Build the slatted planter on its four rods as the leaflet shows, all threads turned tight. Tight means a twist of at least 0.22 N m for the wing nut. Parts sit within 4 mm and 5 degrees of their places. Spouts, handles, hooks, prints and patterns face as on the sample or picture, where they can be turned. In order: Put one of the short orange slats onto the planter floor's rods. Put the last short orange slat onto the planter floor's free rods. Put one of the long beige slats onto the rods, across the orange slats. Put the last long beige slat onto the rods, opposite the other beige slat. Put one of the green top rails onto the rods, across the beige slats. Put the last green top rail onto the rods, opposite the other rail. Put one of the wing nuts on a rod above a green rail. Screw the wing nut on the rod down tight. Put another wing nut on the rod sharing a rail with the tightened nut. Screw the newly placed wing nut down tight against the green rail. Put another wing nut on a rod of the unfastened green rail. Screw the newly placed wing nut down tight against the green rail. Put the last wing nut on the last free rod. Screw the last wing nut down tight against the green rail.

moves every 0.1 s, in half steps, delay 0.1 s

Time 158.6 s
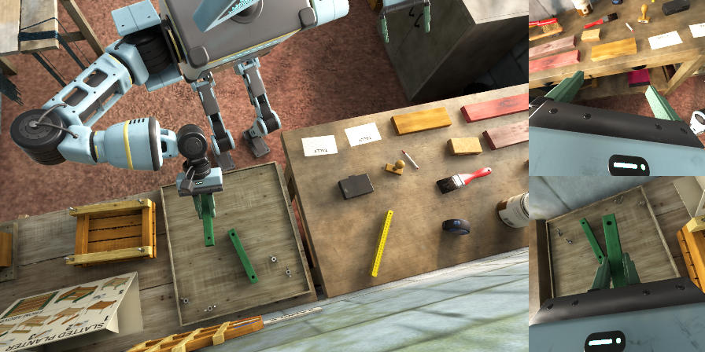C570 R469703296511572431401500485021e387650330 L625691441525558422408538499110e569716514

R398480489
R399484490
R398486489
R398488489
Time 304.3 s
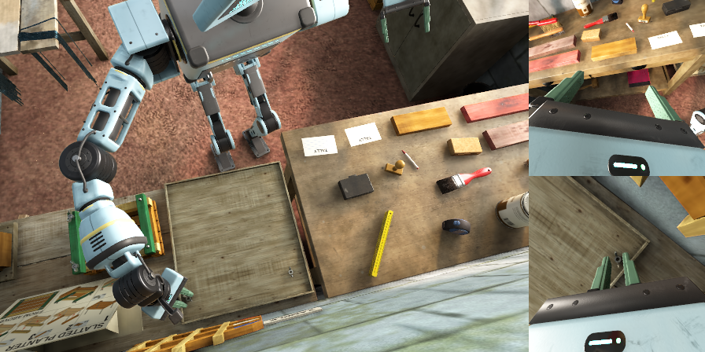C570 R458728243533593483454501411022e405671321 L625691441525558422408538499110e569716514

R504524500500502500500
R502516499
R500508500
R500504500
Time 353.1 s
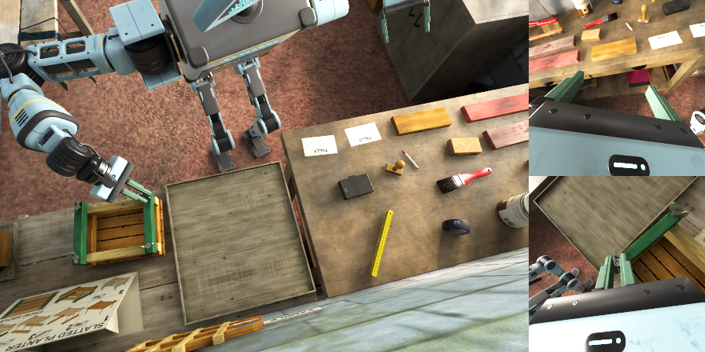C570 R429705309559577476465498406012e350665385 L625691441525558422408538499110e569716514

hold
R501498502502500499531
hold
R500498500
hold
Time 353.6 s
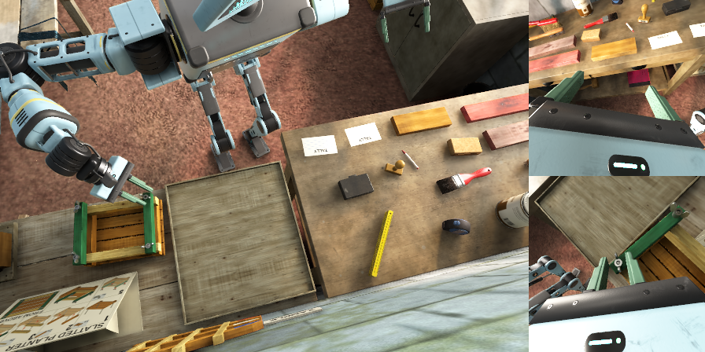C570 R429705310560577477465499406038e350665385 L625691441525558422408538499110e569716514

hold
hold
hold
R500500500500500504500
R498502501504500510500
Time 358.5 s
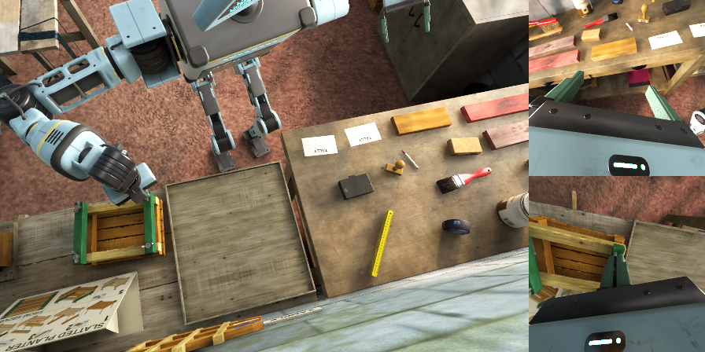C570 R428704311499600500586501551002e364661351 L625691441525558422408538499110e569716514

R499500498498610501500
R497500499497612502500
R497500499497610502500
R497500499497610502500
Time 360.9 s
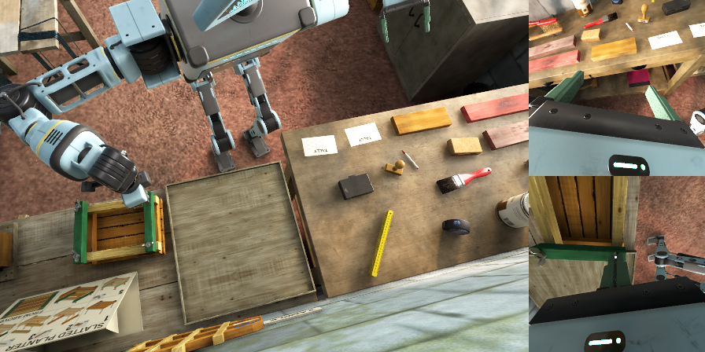C570 R428705311499600500466499594002e364661352 L625691441525558422408538499110e569716514

R502500499497602502500
R499500498499564503500
hold
R499500498499504503500
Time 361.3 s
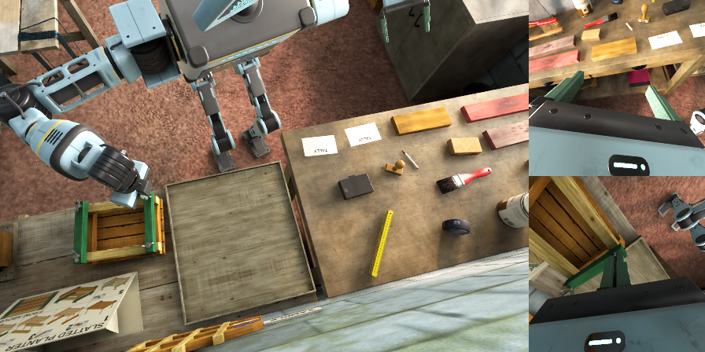C570 R428705311499600500525500597002e364661352 L625691441525558422408538499110e569716514

hold
hold
R499500498499498503516
hold
hold
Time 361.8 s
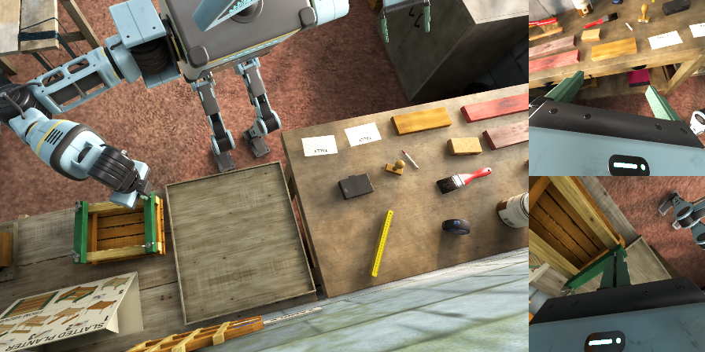C570 R428705311499600500525500597005e364661352 L625691441525558422408538499110e569716514

hold
hold
R500508500
R500516500
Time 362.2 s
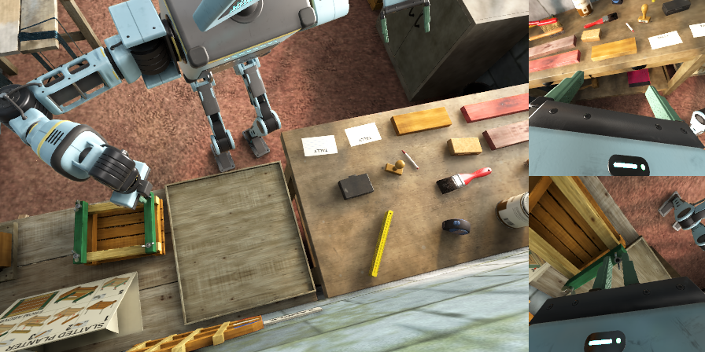C570 R428705310498600500525501597018e364661351 L625691441525558422408538499110e569716514

R500520500
R500518500
R500512500
hold
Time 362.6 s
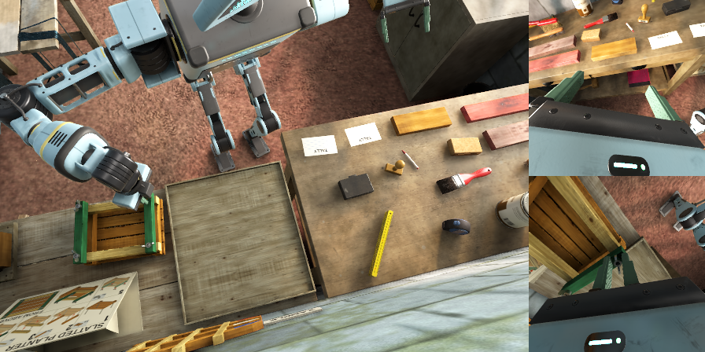C570 R428708310498600500525501597018e364662352 L625691441525558422408538499110e569716514

hold
R500492500
R500478500500500500525
R500480500
hold
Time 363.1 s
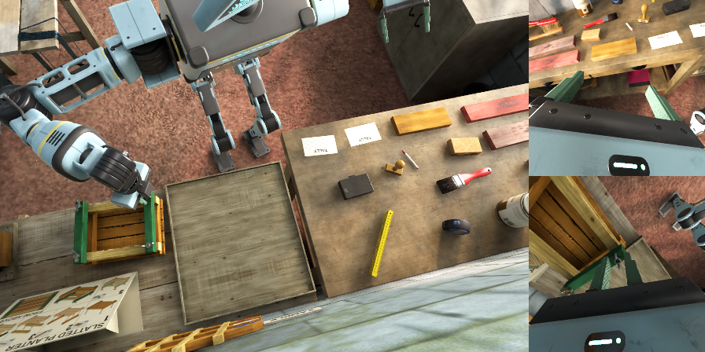C570 R428705310499600500525501597032e364662351 L625691441525558422408538499110e569716514

hold
hold
hold
R500500500500454500500
R500500500503408501500
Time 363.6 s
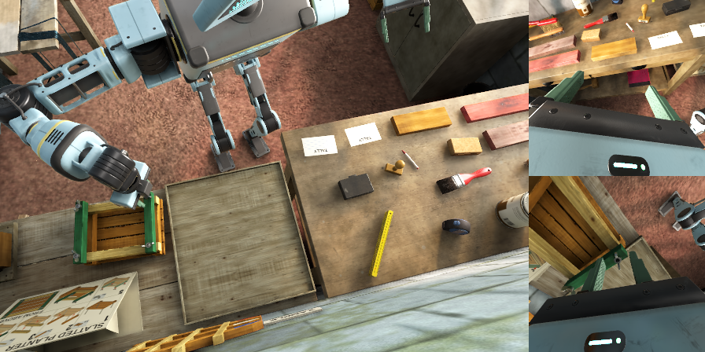C570 R428705310498600500521501598043e364661352 L625691441525558422408538499110e569716514

R500500500503390501500
R502498499502390499500
R500500500502390499500
R500500500502388499500
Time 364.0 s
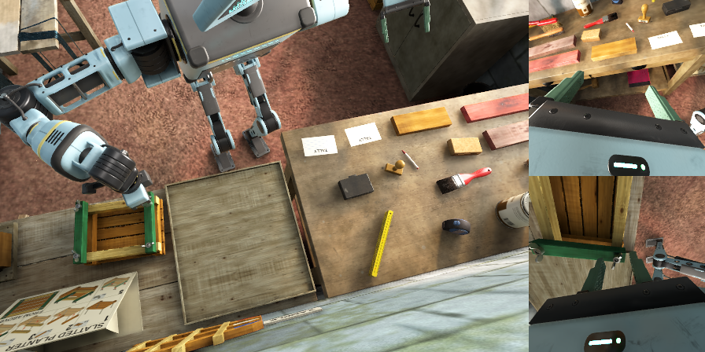C570 R428705310498600500443499582043e364662351 L625691441525558422408538499110e569716514

R500500500502388499500e500494500
R502500499502388499500
R502500499502388499500
R501502502503390501500
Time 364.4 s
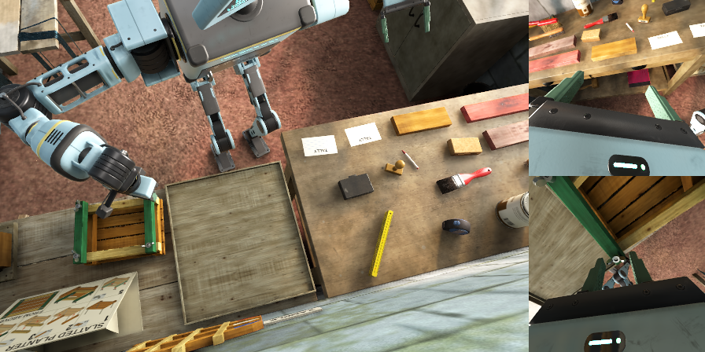C570 R428705310499600500401499513043e364661351 L625691441525558422408538499110e568716514

R500500500500388500500
R500500500502388499500
R500498500502390499500
R500500500502390499500
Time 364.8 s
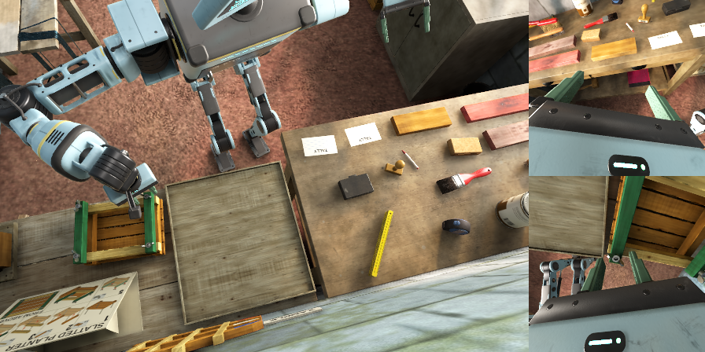C570 R428705310499600500424499435043e364661351 L625691441525558422408538499110e568716514

R500500500502388499500
R500500500502390499500
R502500499502388499500
R502500499502388499500e502494499 Le501500502
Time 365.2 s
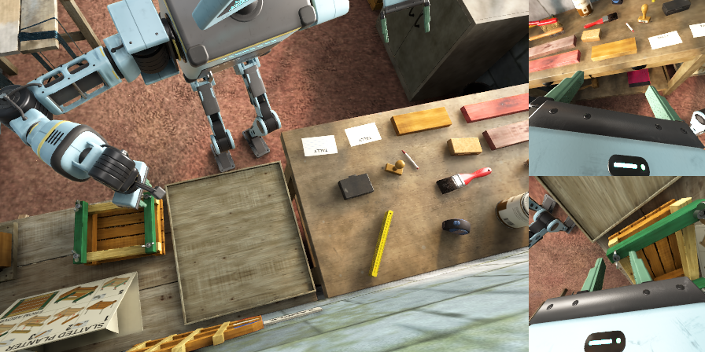C570 R428705310499600500496500400043e364662351 L625691441525558422408538499110e568716514

R500500500501388502500
R500498500500384500500
R501500502503386501500
R500500500503390501500
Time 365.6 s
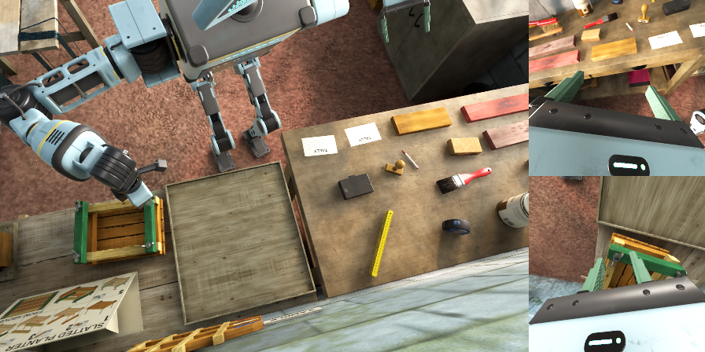C570 R428705310499600500572501431043e364661351 L625691441525558422408538499110e569716514

R500500500502390499500
R500500500502390499500
R501500502503388501500
R502500499503388501500
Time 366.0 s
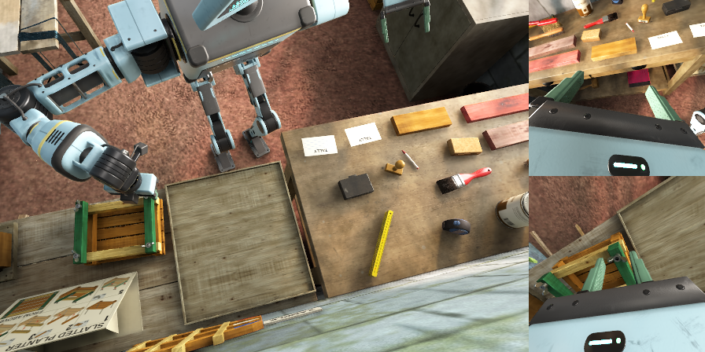C570 R428705311498600500600502506043e364661351 L625691441525558422408538499110e569716514

R502500499502390499500
R500500500502396499500
R500500500500434500500
R500500500500476500500
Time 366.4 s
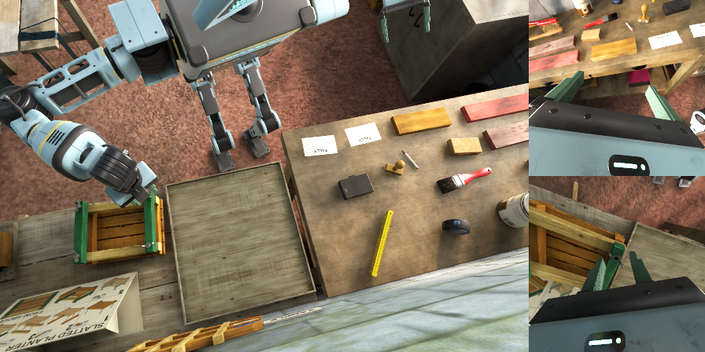C570 R429705310499600500567501574043e364662351 L625691441525558422408538499110e569716514

hold
R500500500500502500460
R500500500500502500460
R500500500500500500461
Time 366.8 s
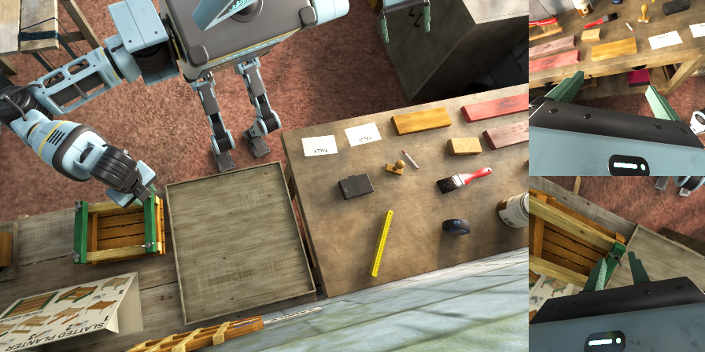C570 R429705310499600500564501577032e364662351 L625691441525558422408538499110e569716514

hold
hold
hold
R500500500500508500500
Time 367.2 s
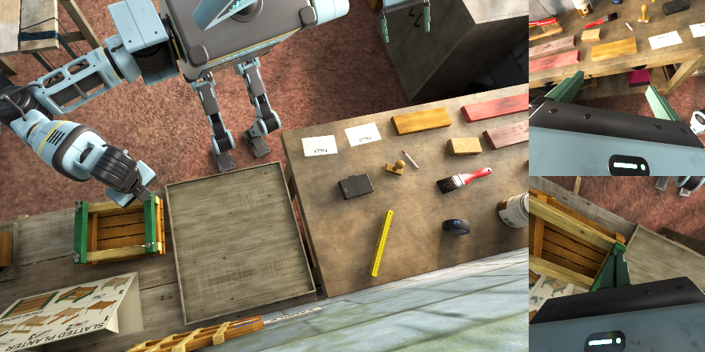C570 R429705310499600500564501577003e364662351 L625691441525558422408538499110e569716514

R500500500500546500500
R500500500498588501500e500494500 Le501500502
R500500500498608501500
R500500500498612501500
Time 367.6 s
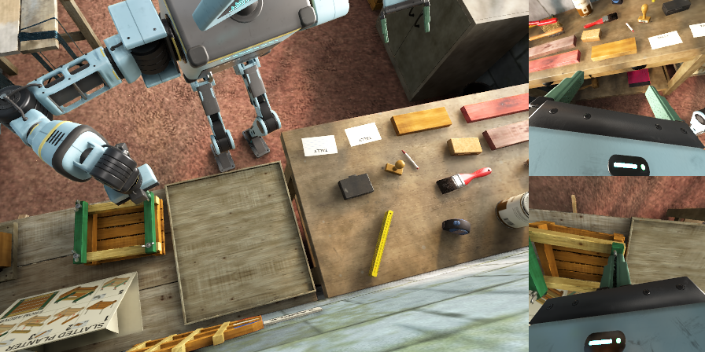C570 R429705310498600500590502543003e365661351 L625691441525558422408538499110e569716514

R500500500497612499500
R500500500496612500500
R500500500497612502500
R500500500497612502500
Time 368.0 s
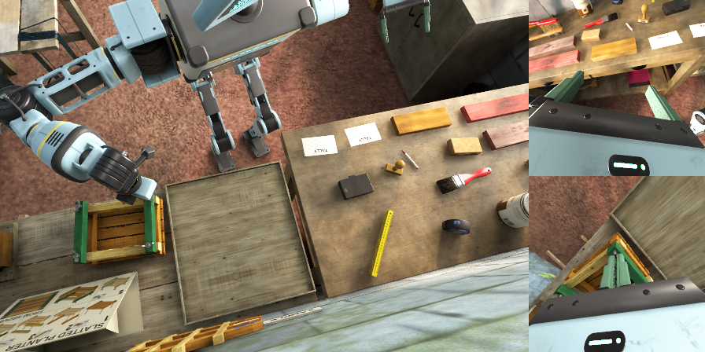C570 R428705310499600501592501461003e364661351 L625691441525558422408538499110e569716514

R500500500495610503500
R500500500495610503500
R500500500495612503500
R498500501496612505500
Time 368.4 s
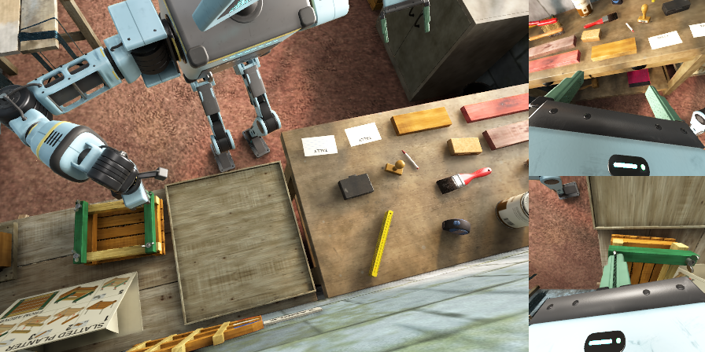C570 R428705310501600501534501406003e364662351 L625691441525558422408538499110e569716514

R497500499497612507500
R499500498499610506500
R499500498499610506500e504494495 Le501500502
R497500499500612504500
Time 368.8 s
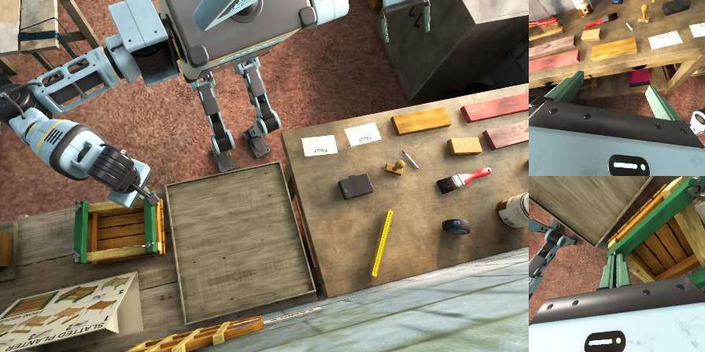C570 R428705311501600500454500411002e364662352 L625691441525558422408538499110e569716514

R497500499500618504500
R497500499500616504500
R497500499501612502500
R496500498501612502500
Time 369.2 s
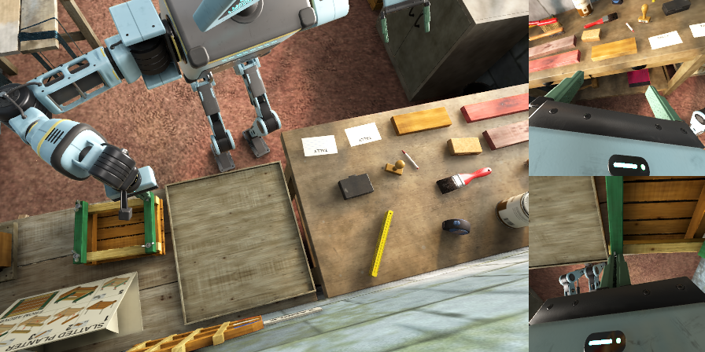C570 R428705311500600499403499476002e364661352 L625691441525558422408538499110e569716514

R496500498501612502500
R497500499499612503500
R497500499499612503500
R497500499498610501500
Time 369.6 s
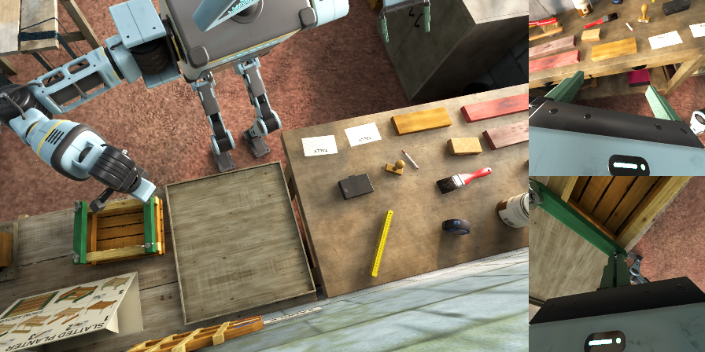C570 R428705310499600500417499556002e364661352 L625691441525558422408538499110e569716514

R497500499498612501500
R497500499499612503500
R497500499499612503500
R496500500498604504500
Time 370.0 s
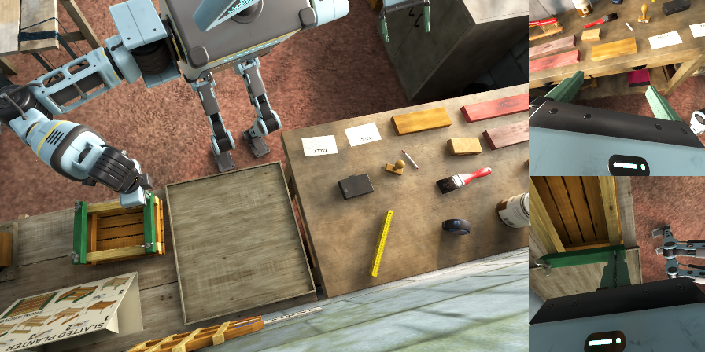C570 R428705310500600500485500599002e364662351 L625691441525558422408538499110e569716514

R496500500498566504500
R496500500499526503540
R497500499501504502540
R500500500501500502533
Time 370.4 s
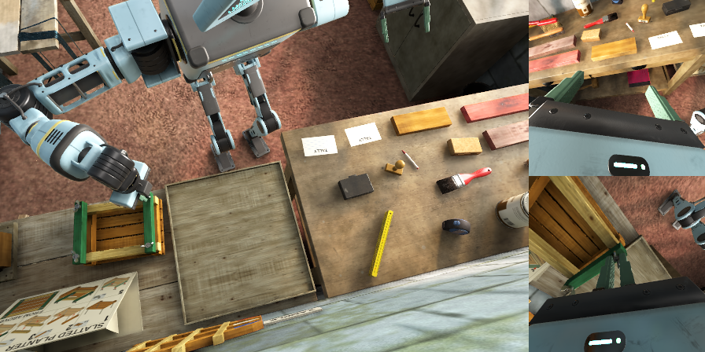C570 R428705310499600500525500597018e364662352 L625691441525558422408538499110e569716514

hold
hold
hold
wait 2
R500500500500452500500
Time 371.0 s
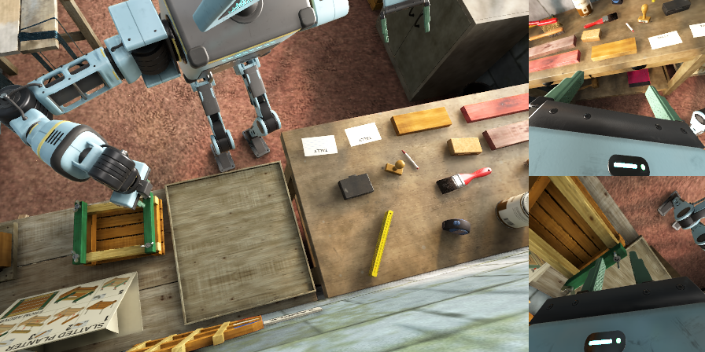C570 R428705310499600500525500597044e364662351 L625691441525558422408538499110e569716514

R500500500500406500500
R500500500502390499500
R499500498502390499500
R499502498503390501500
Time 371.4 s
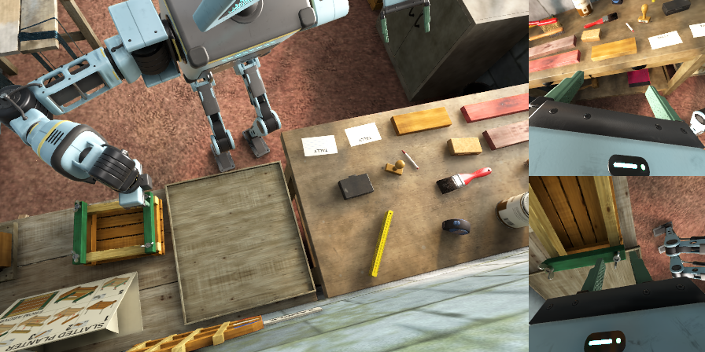C570 R428705310499600500470500596044e364662351 L625691441525558422408538499110e569716514

R500500500501388502500
R500500500502388499500
R500500500502388499500
R500500500502390499500
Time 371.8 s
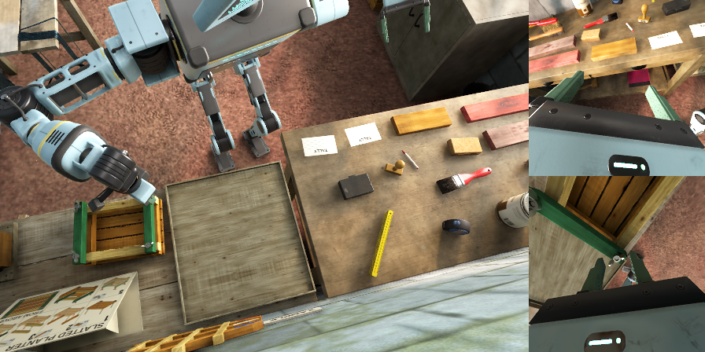C570 R428705310498600500410498543044e364662351 L625691441525558422408538499110e569716514

R501500502502388499500
R500500500502388499500
R500500500502388499500
R500500500502388499500
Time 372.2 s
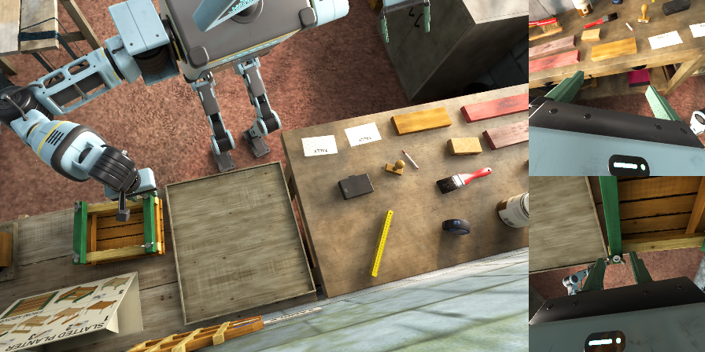C570 R428705310499600500408499462044e364663351 L625691441525558422408538499110e569716514

R502500499502388499500
R500500500502388499500e501494497
R500500500502390499500
R500500500500390500500
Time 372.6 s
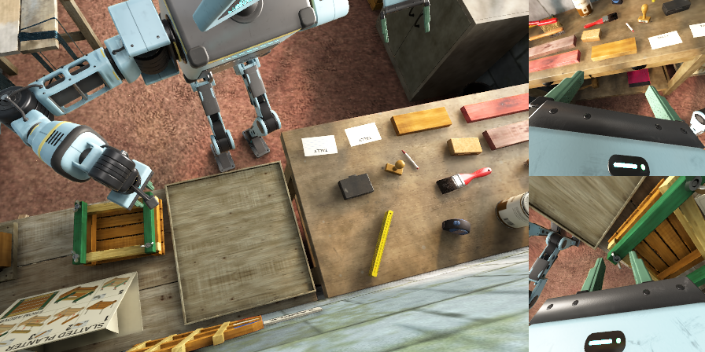C570 R428705310499600500467500406044e364662351 L625691441525558422408538499110e569716514

R500502500500388500500
R500500500503388501500
R500500500503388501500
R500500500502388499500
